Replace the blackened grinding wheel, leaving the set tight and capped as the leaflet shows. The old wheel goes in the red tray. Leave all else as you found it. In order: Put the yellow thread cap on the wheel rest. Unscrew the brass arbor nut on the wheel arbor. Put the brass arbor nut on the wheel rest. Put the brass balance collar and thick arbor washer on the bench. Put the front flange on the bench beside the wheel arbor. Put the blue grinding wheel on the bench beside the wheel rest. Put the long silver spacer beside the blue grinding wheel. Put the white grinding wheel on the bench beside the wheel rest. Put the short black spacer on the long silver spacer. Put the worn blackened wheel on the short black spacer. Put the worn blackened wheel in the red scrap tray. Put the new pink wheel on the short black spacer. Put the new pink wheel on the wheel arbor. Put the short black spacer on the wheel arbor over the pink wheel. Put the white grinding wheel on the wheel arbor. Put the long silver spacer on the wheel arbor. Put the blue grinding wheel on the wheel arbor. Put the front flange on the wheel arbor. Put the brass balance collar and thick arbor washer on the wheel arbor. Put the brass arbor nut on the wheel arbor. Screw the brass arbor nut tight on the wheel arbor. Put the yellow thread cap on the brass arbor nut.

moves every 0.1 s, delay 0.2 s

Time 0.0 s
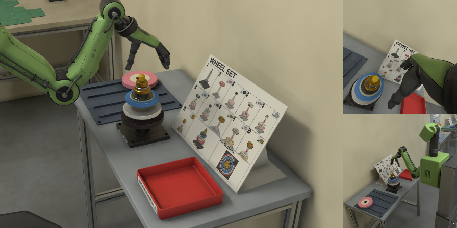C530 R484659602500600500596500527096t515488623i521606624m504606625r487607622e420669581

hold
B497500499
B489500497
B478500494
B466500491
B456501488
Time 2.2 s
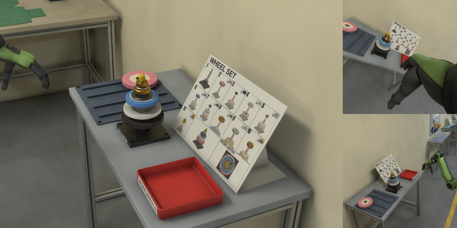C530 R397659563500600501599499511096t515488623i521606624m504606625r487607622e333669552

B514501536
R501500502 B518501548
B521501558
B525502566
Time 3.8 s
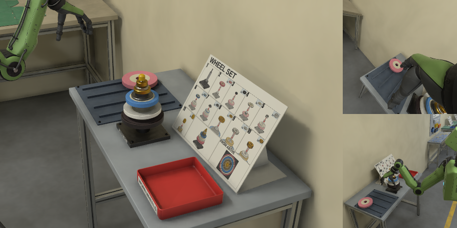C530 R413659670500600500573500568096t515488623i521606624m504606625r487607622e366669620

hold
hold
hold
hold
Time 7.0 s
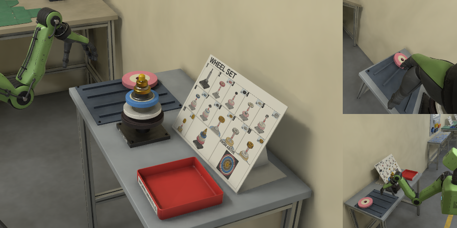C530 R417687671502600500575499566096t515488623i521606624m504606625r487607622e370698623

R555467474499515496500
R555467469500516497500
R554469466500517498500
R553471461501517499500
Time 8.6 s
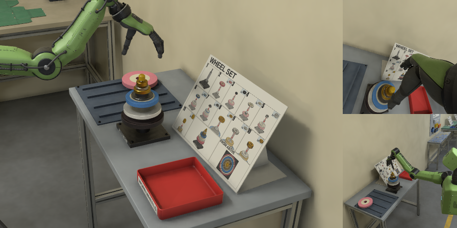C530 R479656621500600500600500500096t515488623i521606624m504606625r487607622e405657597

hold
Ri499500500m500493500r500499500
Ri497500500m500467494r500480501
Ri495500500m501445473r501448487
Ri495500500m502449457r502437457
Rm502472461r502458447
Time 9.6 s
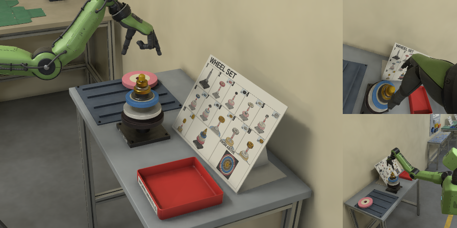C530 R479656621500600500600500499072t515488623i515605624m506544580r490540572e405657597

R500501500t500504501i500491502
R500508498500502500500t500512502i500483502
R500516494500505500500t500512501i500484501
R500527490500508500500t500513500i500489500
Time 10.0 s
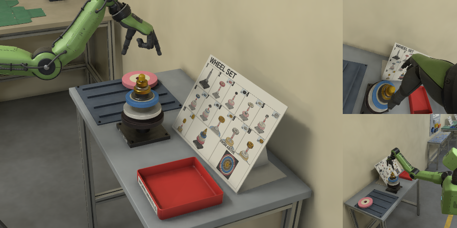C530 R479656621500600500600500499070t515489623i515603624m506544574r490540567e405657598

R500533488500510500500t500510500i500489500
R500532491500508500500t500511500i500488500
R500526495500506500500t500512500
R500520499t500511500
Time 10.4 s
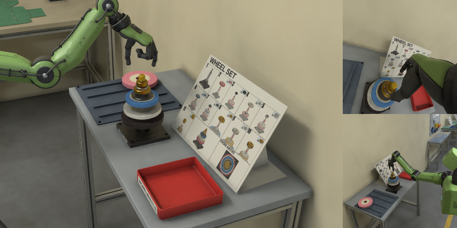C530 R479666618500600500599500489045t515504624i515585626m506544574r490540567e404664594

R499515500500502500500t500503499i500494499r500500499
R499508500t501516497i502479495m500500498r500500497
Rt500499500i500499500m500500501r500500499
Rt501515498i501490498m500500499r500500499
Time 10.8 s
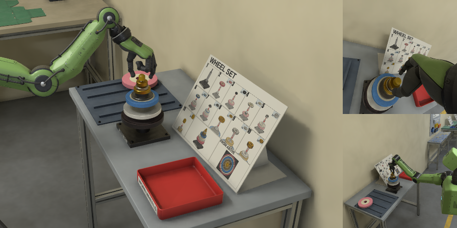C530 R479675616500600500599500483028t515517624i515575625m506544574r490540566e403670591

Rt499495501i498512502m500500501r500500501
Rt499501501i499501501
Rt499501501i499500501m500500501
Ri500496500
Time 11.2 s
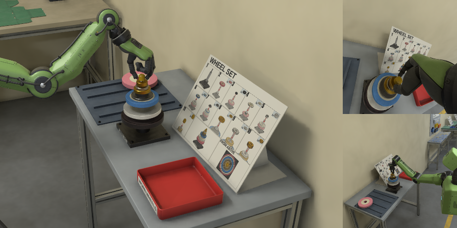C530 R479676616500600500599500483014t516526623i516566624m506544573r490540565e402671591

Rt500506500i500496500
Rt500505500i500496500
Rt500504500
Rt500504500i500496500
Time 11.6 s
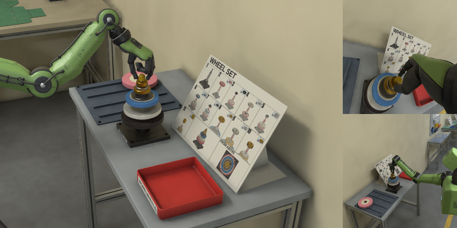C530 R479676616500600500599500483013t515527624i515567625m506544574r490540566e402671591

Rt500499500i500496500
Rt501507498i501494498
Rt502523492i503479492m500500498r500501498
Rt504536484i506468484m500500497r500500497
Rm500500497
Ri506469484m500500497r500500497
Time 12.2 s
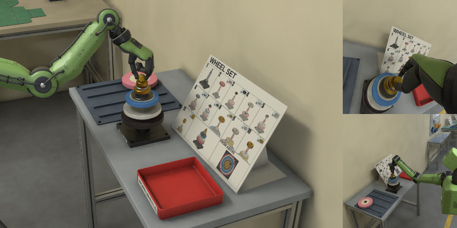C530 R479676616500600500599500483007t515531624i515562625m506544573r490541564e402671591

Rt504537482i507465482m500500497r500500497
R501499501t505539480i507464480m500500497
R501496501m500500497r500501497
R500492501500499500500m500500497
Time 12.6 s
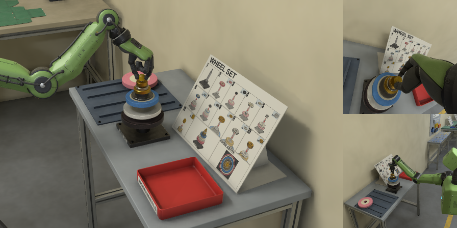C530 R479676616500600500599500483006t515532624i516562625m506544569r490540561e402671591

hold
Rm500500497r500501498
R500499500
hold
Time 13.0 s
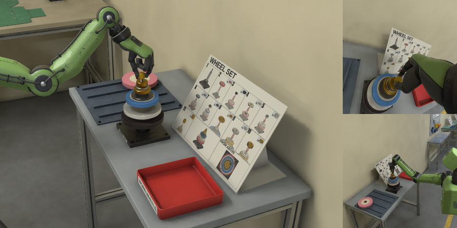C530 R479674617500600500599500484006t514532624i516562625m506544566r490541558e403670592

R500499500t507535483i506466483m500501498r500501499
R500495500500499500500t507529488i505473488r500501499
R500489501500498500500t506524491i503477491
R498479502500496500500t506521493i503480493
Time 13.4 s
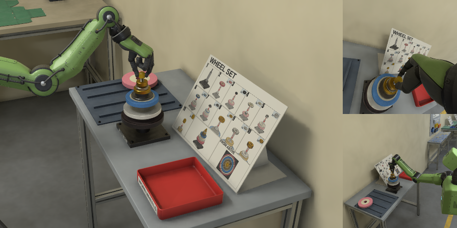C530 R479673617500600500599500484006t513532624i516562625m506545563r490543556e403669592

R493474506500495500500t504518494i503483494
R481492518500495500500t503516495i503484495
R469518530500496500500t502515495i503485495
R463536536500494500500t502514495i502486495
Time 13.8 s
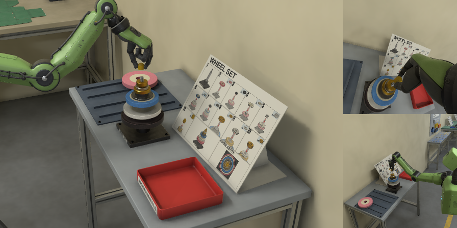C530 R477665618500600500599500489007t516532624i515563625m506545563r490543556e404665593

R462539537500492500500t502513496
R461539537500490501500i502487496
R461538537500487501500i502488496
R462538538500485501500
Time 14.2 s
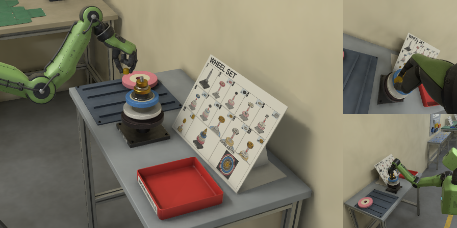C530 R462679633501600500600499499007t516531624i515562625m506545563r490543556e398679597

R462538538500484501500
R462538538500482500500t501512496
R461538538500481500500
R461538538500480500500
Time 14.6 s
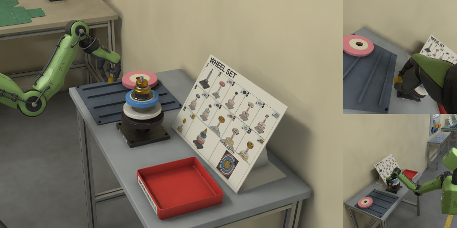C530 R447695647500600500598500521008t516531624i515563625m506545563r490543556e387694602

R462538537500480500500t502512497
R468541532500482500500
R474543525500486500500
R485538515501492501500
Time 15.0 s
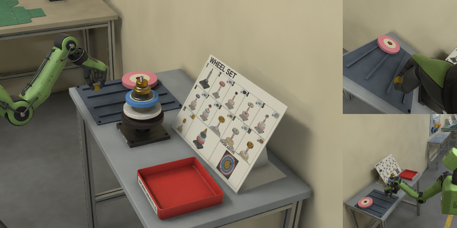C530 R431711662500600500588500548008t515531624i515562625m506545563r490543556e372705607

R494530506
R499520501
R500514500
hold
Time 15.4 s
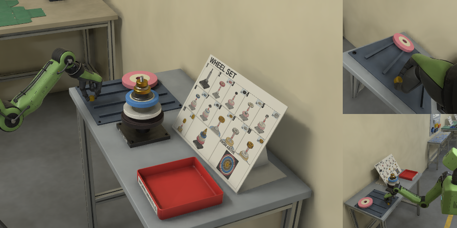C530 R426725667500600500583500556008t515531624i515562625m506545563r490543556e363711607

R500502500
hold
hold
Rt501507499i501494499
Rt500499500i500499500
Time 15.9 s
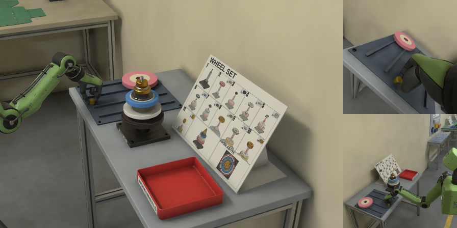C530 R426728667500600500583500556008t515531624i515562625m506545563r490543556e362712606

Rt500498500i500501500
R500501500t500497500i500503500
Rt500497500i500504500
Rt500492500i500509500m500500502r500499502
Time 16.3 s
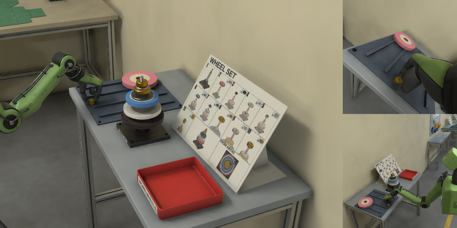C530 R426728667500600500583500556011t515528624i515563625m506545563r490543556e362712606

Rt500481500i500520500m500499507r500498506
Rt500480499i500521499m500498507r500497507
Rt500488499i500519499m500499507r500498506
Rt500498500i500511499m500500505r500499504
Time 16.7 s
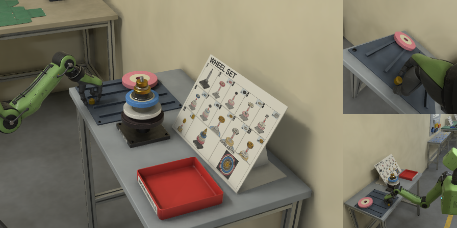C530 R426728667500600500583500556029t515516625i515577625m506544567r490541560e362712606

R500494500t500503501i500500501m500500504r500500503
R500484500i500493501
R501471500t500502500i500492501
R503460499500501500500
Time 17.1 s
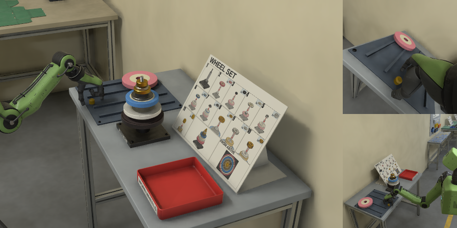C530 R426726667500600500583500556041t515511625i515589625m506543573r490540565e362712606

R508451496501505500500i500498500
R516446491501509501500
R525447485502514501500
R534453479503519501500
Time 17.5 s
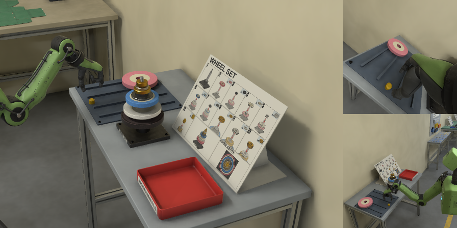C530 R428709666500600501585500552036t515512624i515583625m506543574r490540566e368707610

R540461473505523501500
R544468468506526500500
R544472464507527500500
R543473461508527499500
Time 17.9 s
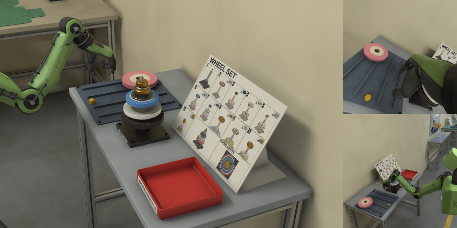C530 R443691657499600507597499526036t515512624i516582625m506543574r490540566e382695610

R541472459508526498500
R539471457509526498500
R536471456509526498500
R533471454509525497500
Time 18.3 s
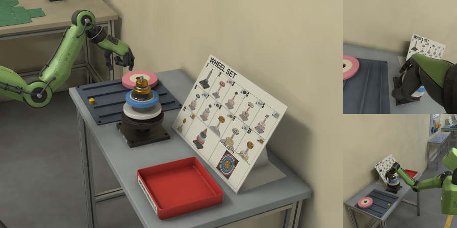C530 R460679642505598517599497487036t515512624i516582625m506543574r490540566e393685602

R530473453509525497500
R526476454510524497500
R519488464508520497500
R510505478504512498500
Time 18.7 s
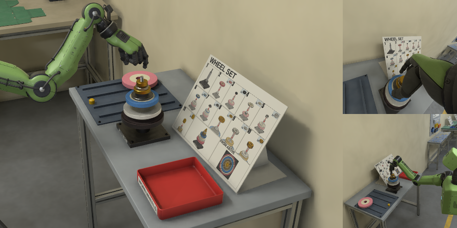C530 R474668624516595527588499453036t515512624i516582625m506543574r490540566e400675593

R503513491501506499500
R500509497
hold
R499500500500500500500
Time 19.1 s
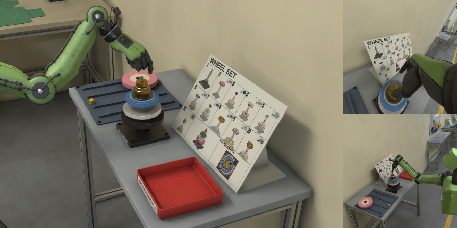C530 R478669616523593530579500439036t515512624i516582625m506543574r490540566e402674586

R500500500
hold
R500504500
R499512500500501500500
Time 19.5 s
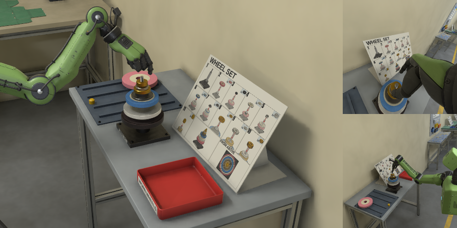C530 R478669616523593530579500439036t515512624i516582625m506543574r490540566e401674586

R499519500500502500500
R500523500500502500500
R500522501
R500517501500501500500
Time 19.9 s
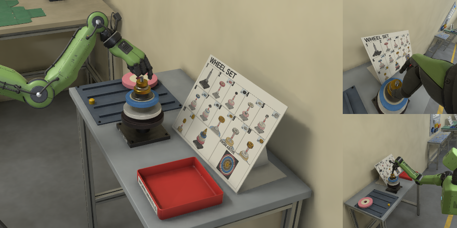C530 R478674616524593529578500437036t515512624i516582625m506543574r490540566e400677585

R500510500
R500505500
hold
hold
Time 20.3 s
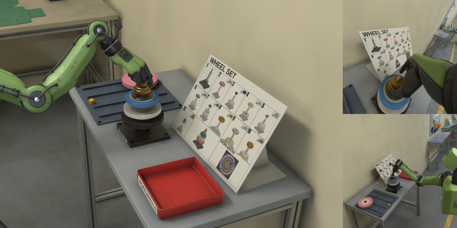C530 R478681616524593529577500436036t515512624i516582625m506543574r490540566e398681584

hold
Rt500508500i500491500
Rt500511500i500488500
Rt500511500i500488500
Rt500510500i500488500
Rt500497500i500489500
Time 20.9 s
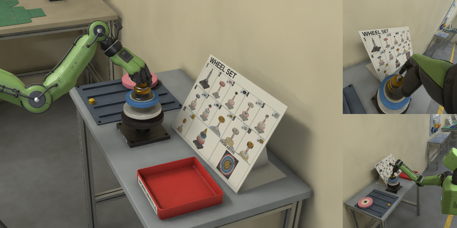C530 R479681616524593529577500436026t515518624i515575625m506543574r490540566e398681584

Rt501514497i502485496m500500499r500500499
Rt503532489i505469487m500500497r500500497
Rt505547479i507459477
Ri507460479m500500497r500500497
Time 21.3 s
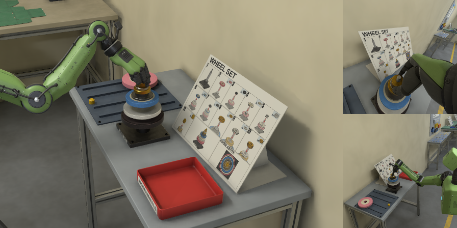C530 R479680616524593529577500436021t515520625i515568626m506543574r490540566e398681583

Rt505546479i507457477m500500497r500500497
R500499500499499501500m500500497
R501499500496496503500m500500497r500501497
R502499501493491505500
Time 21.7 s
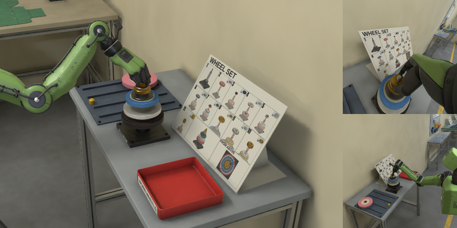C530 R478681616524593529577500436018t515524624i515569625m507543570r490540562e398681584

R502499502490486507500m500500497r500501497
R502499502488484507500
R502499502488482506500i508456476m500500497r500501498
R502499502488482505500
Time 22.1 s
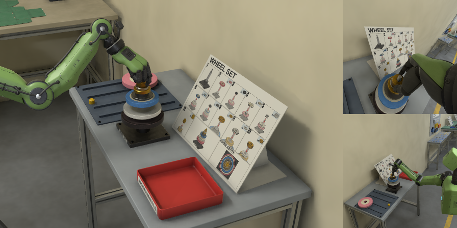C530 R479681616515596522584500446017t515524624i515569625m507543567r490541558e400678586

R502499502488481505500
R501499502488481504500i508456477m500501499r500501499
R501499503488481503500
R501499503489481501500
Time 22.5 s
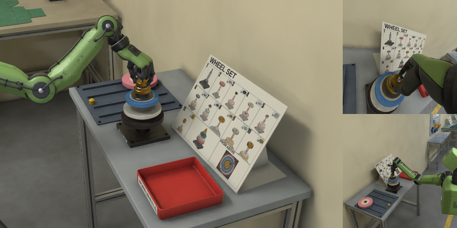C530 R479681616502600507595500469017t515524624i515569625m507543564r490542557e401674589

R500499503489481500500
R500499502490484500500
R500499502492487500500
R500499501495492500500
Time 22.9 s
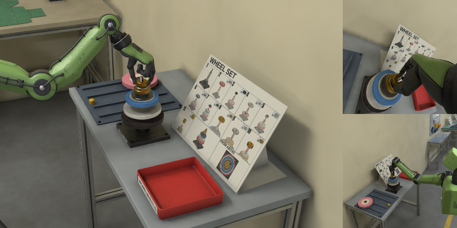C530 R479680617500600491600500496018t515524624i515569625m507544563r490543556e401673591

hold
hold
Rt504535487i506465486
Rt501513497i502487497
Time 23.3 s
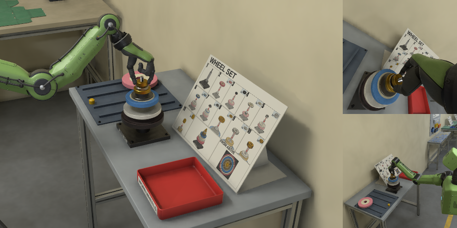C530 R479680617501599483600500508018t515524624i515569625m507544563r490543556e401673592

Rt500499500i500501500
Rt500498500i500502500
R499500500t500498500i500503500
Rt500497500i500504500
Rt500488499i500512500m500499505r500498504
Rt501483499i500520500m500500506r500499505
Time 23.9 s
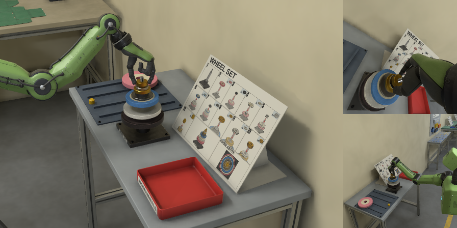C530 R479680617501599483600500508023t514520624i515571625m507544563r490543556e401673592

Rt501485500i500516500m500501507r500500506
Ri500508500m500500506r500499506
Rt500498501m500499505
Rr500499503
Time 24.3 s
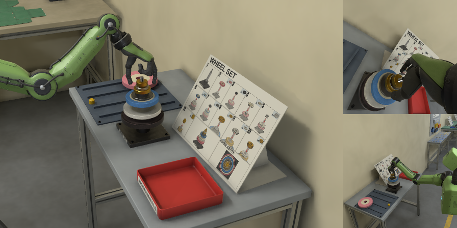C530 R479680617501599483600500508047t515505624i515590625m507544569r490542561e401673592

Rt500501500
Rr500500501
hold
R500500500501502500500
R500499499503505500500
R499499499505509500500
